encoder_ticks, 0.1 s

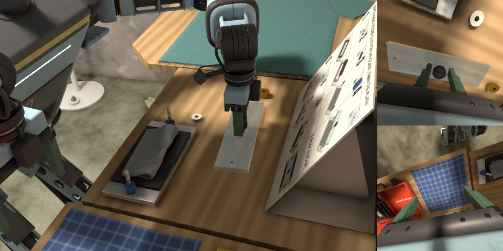R joints 134 63 -72 133 113 -107 75, 359 -261 192, 0 0 -100, 0 100 0, 110. L joints 121 42 -89 103 -92 89 -108, 520 194 32, 0 0 -100, -17 99 0, 41. Torso joints 305. Camera 799 -549 635, -39 70 -60, 90 42 -9
3578,2760,1233,3559,3338,836,2896,110,3422,2521,1030,3224,997,3064,815,41,305

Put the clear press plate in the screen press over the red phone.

3578,2760,1233,3559,3338,836,2896,110,3422,2521,1030,3224,997,3064,815,0,305
